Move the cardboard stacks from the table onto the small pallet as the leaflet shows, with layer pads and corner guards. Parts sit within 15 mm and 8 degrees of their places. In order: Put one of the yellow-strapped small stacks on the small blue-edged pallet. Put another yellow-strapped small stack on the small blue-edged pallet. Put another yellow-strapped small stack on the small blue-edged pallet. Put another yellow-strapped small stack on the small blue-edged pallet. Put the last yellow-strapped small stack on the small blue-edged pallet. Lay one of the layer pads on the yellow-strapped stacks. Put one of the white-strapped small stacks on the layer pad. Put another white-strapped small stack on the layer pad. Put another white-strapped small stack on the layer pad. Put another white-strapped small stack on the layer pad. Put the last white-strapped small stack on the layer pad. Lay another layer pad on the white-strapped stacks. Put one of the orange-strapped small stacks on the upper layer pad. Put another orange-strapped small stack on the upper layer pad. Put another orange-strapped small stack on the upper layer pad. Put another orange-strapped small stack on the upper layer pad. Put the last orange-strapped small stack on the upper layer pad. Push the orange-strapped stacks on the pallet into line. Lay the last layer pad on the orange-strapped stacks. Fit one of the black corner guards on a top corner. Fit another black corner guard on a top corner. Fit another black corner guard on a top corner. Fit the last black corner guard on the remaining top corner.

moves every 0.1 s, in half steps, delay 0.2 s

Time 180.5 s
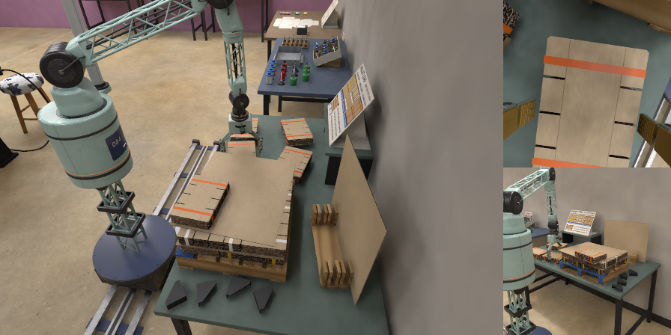C539 R480749589500600500400500495175e465548584

hold
hold
hold
hold
hold
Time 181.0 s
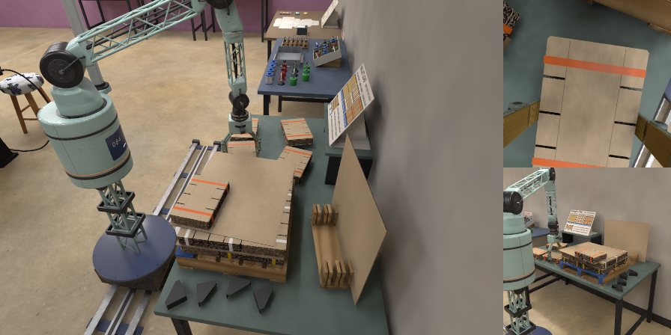C539 R479749589500600500400500495154e465548584

R500498500
R500488500
R500472500
R502442501500504500500
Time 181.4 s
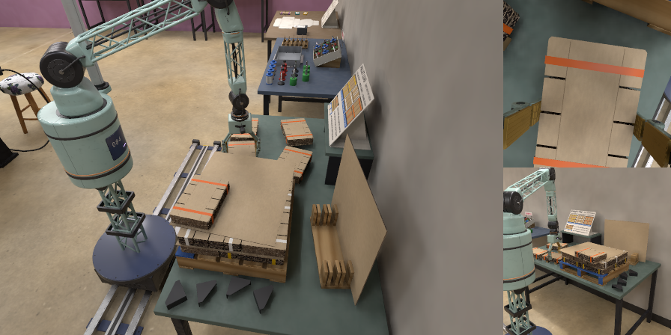C539 R479749589500600500400500495150e465547584

R502414501500506500500
R498396499499506502500
R500388500501508503500
R500388500500508504500
